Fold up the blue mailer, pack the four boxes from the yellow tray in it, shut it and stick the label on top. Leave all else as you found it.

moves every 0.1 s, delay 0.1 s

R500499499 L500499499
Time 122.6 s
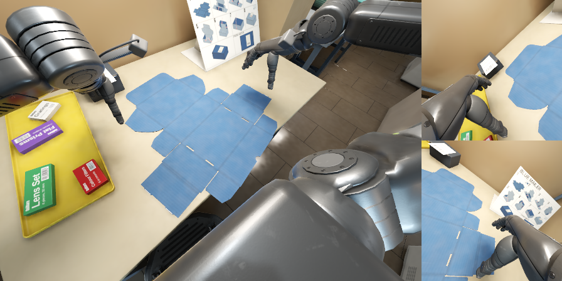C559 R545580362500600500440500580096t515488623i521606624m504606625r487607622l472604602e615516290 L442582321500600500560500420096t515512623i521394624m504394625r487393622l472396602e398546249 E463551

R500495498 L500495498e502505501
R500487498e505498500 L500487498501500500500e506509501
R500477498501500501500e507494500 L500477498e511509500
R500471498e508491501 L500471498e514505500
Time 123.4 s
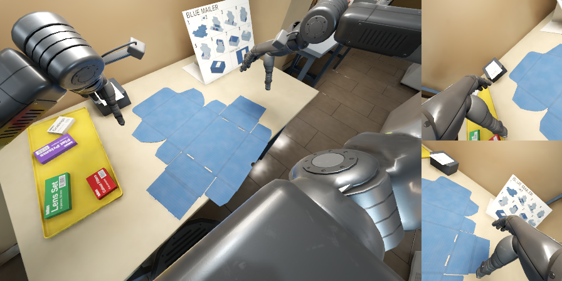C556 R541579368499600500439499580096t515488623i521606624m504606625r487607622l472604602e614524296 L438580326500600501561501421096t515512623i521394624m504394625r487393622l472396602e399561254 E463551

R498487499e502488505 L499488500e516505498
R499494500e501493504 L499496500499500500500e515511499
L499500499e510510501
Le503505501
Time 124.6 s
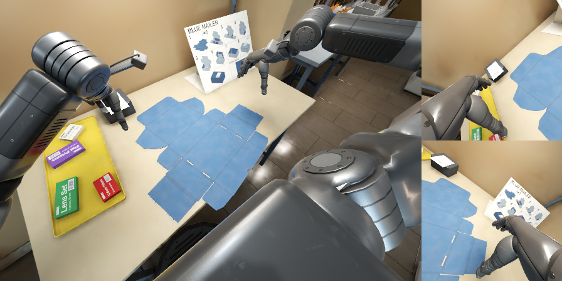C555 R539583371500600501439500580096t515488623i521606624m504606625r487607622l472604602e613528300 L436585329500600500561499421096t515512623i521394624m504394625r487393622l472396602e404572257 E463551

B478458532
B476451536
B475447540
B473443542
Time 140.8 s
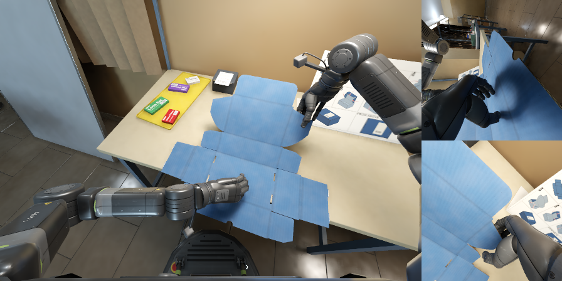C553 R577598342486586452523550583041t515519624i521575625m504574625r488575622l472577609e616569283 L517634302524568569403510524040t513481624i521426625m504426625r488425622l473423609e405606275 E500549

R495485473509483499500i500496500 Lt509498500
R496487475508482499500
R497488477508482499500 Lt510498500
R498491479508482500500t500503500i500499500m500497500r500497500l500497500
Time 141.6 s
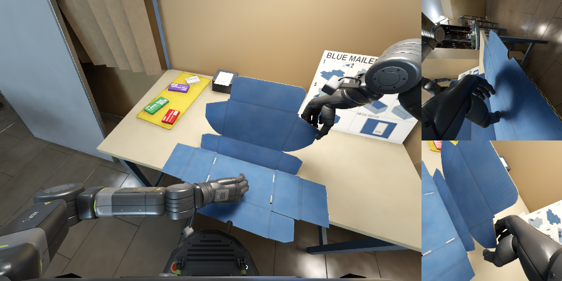C553 R576591325506596473475527593027t516529623i521572625m504571625r488569622l472572609e631561261 L517634302525568569404510525040t514481624i522426626m504426625r488425622l473423609e405606276 E500549

R500500486506481503500t500509498i500492498m500496499r500498500l500497500
R501500486506481503500t499487503i501503501m500501501r500503500l500503500 Lt511498500
R501500486506481502500r500503500l500503500 Lt511498500
R500501486506481502500i501505502
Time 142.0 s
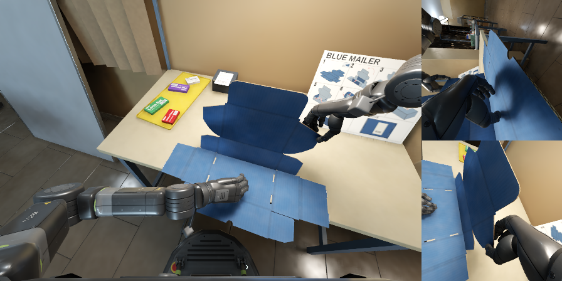C553 R576591320508598482454519587024t516531623i521570625m504570625r488570622l472572609e634559254 L517634302524568569403509524040t514481624i521426625m504426625r488425622l473423609e405606276 E500549

R498503487505481503500i500502501
R497504489504481504500t500503500m500497500r500496500l500496500
R496505491503480504500t500505500i500499499m500495500r500495500l500495500 Lt512498500
R496506492503480504500m500495500r500495500l500495500
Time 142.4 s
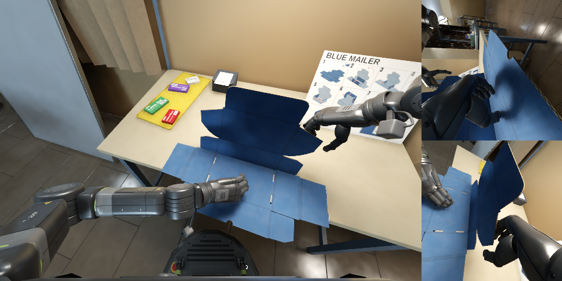C553 R575592315507599492429510570031t515525624i521573626m504569625r488569622l472570609e636555243 L517634302524568569403509524040t514481624i521426625m504426625r488425622l473423609e405606276 E500549

R496507492502480504500i500495499m500499500
R495507492502480504500t501511497i500490499m500498499
R495507492503480503500t502520493i500485497m500496498
R493508493503481503500t502519494m500495498r500496500l500496500
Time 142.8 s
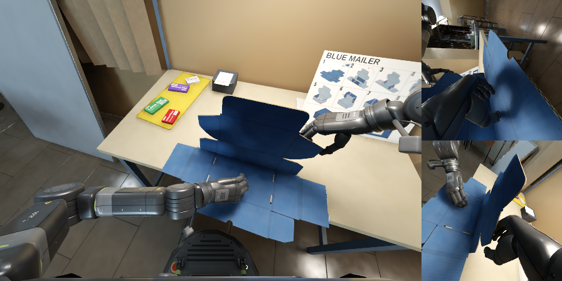C553 R574595312503600498413504548014t516536622i521564624m504565624r488566622l472568609e637554240 L517634302524568569403509525040t514481624i521425625m504426625r488425622l473423609e405606276 E500549

R485515494502484503500t502520492i500487496m500493498r500495500l500495500 Lt513498500
R476522496501487503500t501515494i500490497m500494498r500495500
R469527499t501513495i500491498m500494499r500497500l501497500
R466528502t501504499i499494499m500498500r500498500
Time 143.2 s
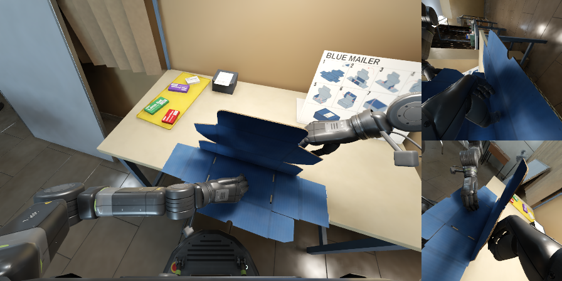C553 R566603310500600500405500532000t516550618i521557623m504557622r488561622l472563609e636558244 L517634302524568569403509524040t514481624i521426625m504426625r488425622l473423609e405606276 E500549

R467528504t500497502i499497500m500500502e493520522 Li500499500
R470526504t499490504i500501501m500502502r500497500l500497500
R474524505t499488504i501503502m500502502r500498500
R476522505t499490504i501502502m500500501l500498500 Lt514498500i499500500
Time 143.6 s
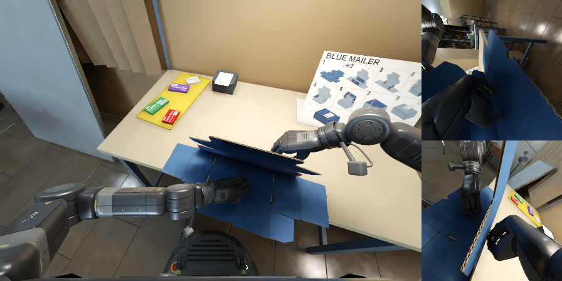C553 R556613311500600500405500532000t516544621i521557624m504558624r488559622l473561609e634564251 L517635302524568569403509524040t514480624i521425625m504426625r488425622l473423609e405606276 E500549

R477522505t500501500i500501500
R479520505t501513496i500496498m500497499 Li500501500
R487513504t502519493i499496498m500496498
R494506502t502513495i500497499
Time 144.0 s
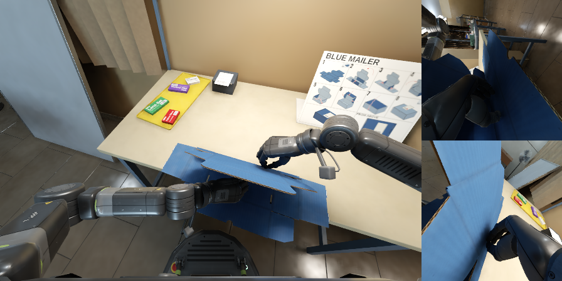C553 R547621313500600500405500532000t515545621i521554623m504556624r488558622l473560609e629573258 L517635302523568569403508524039t514480624i521426625m504426625r488425622l473423609e405606276 E500549

Rt501502500i500501501m500500501 L499506500
Rt500493502i501505502m500503501
Rt500490503i500507502m500503502
R501499501i500503502m500501501 Lt515499499
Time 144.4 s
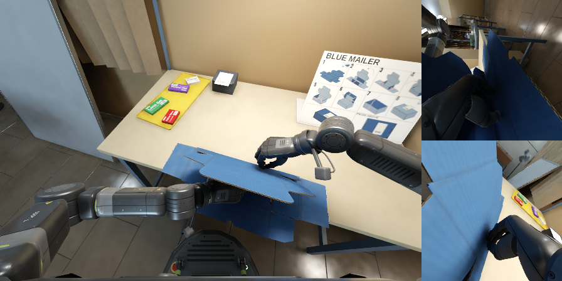C553 R547621313500600500405500532000t515542622i521555624m504557624r488558622l473560609e629573258 L517635302523568569403508524039t514480624i521426625m504426625r488425622l473423609e405606276 E500549

R511490503500501500500i500502502
R524479505500503500500t500499501
R534472506500505500500
R537472505500507500500i500498500
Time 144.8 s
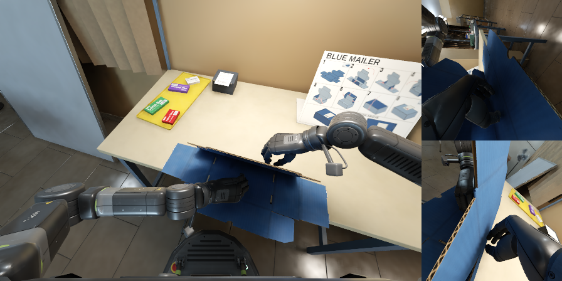C553 R553616314500600500406500535007t515536624i521559626m504557625r488558622l473560609e631570256 L517635302523568569403509524040t515481624i521426625m504426625r488425622l473423609e406606276 E500549

R539474504500510500500
R541476502500511500500 Li500499500
R544483502501513501500
R546492501502516502500 Lt514499500
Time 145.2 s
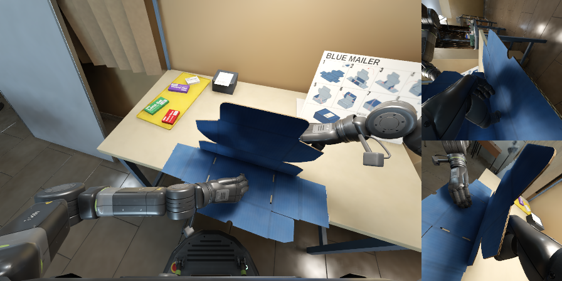C553 R569606316499600501412499547006t515536624i521557626m504557625r488558622l473560609e636560245 L517635303523568569403508524040t515481624i521426625m504426625r488425622l473423609e405606276 E500549

R549505500504519504500i500500499
R551515499505521506500 L498504500t514498501
R553521499507522507500e498470464 L498495500498500499500
R551521499507521507500e497480473 L497483500498501499500e497489512
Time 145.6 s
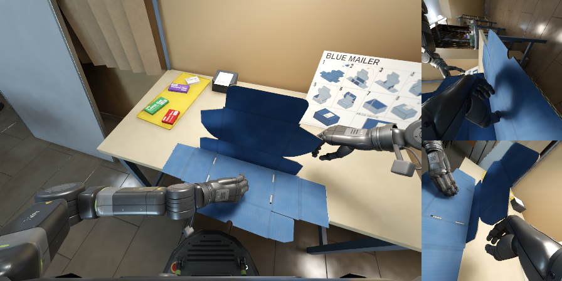C553 R591611316492599508430489571006t515536624i521557625m504557625r488558622l473560609e637543227 L517634303523569569403508524040t518480625i521425625m504426625r488425622l473423609e405606276 E500549

R535513499505515505500 L497473501t511499500
R515506500 L497469501499501499500t498501500
L498477501499501500500t489501500
Lt488501500
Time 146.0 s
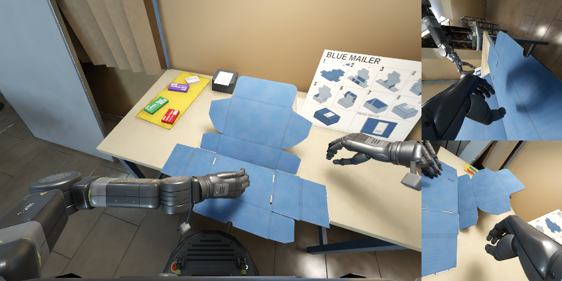C553 R600614316489598514441482579006t515536624i521557625m504557625r488558622l473560609e636540222 L516624302525569568404510526039t526480625i521425625m504426625r488425622l473423609e404601281 E500549

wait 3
R499499500
hold
L499500501
hold
L499500501
hold
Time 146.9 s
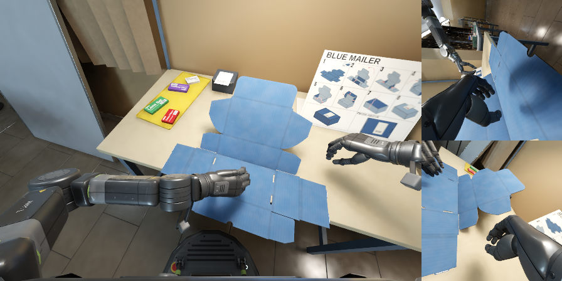C553 R600614316489598514441482579006t515536624i521557625m504557625r488558622l473560609e636540222 L516623303525570567404509526039t516480625i521425625m504426625r488425622l473423609e404599282 E500549

hold
Rt503501500i500504501m500501500
Rt524508498i502522503m499512504r499504501l500501500
Rt543527486i504554495m499542506r498525504l496511501
Rt546543470i505570481m500570495r496558497l490532497
Rt525552458i504561472m501576478r496572482l488550486
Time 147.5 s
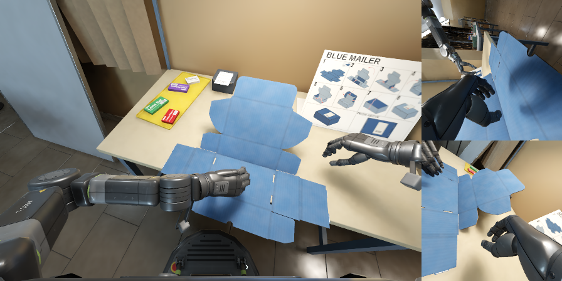C553 R600614316489598514441482579017t538544623i522580628m503571630r487565624l472562609e636540222 L516623303525570567404509526039t516480625i521425625m504426625r488425622l473423609e404599282 E500549

Rt500545461i502536475r498556477l491547480
Rr499528482l495529482
Rt493510492i500502498m500509492r500510492l500509492
Rt497498504i501493507m500484510r500498501
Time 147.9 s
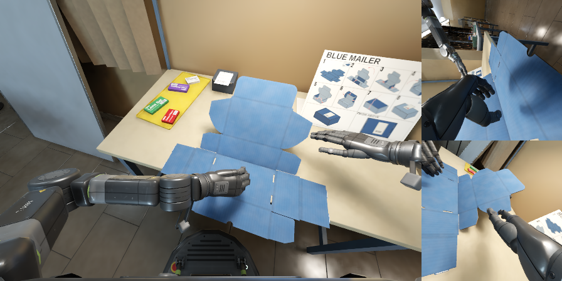C553 R600614316489598514441482579028t559601576i526642599m504647609r483639604l459617591e636540222 L516623303525570567404509526039t516480625i521425625m504426625r488425622l473423609e404599282 E500549

Rt494489513i502481516m500428516r502454518l503483510
Rt485483516i502477517m501395482r506407499l511440508
Rt478481514i502481512m501415446r507407459l517422477
Rt482487506r505445438l514441454
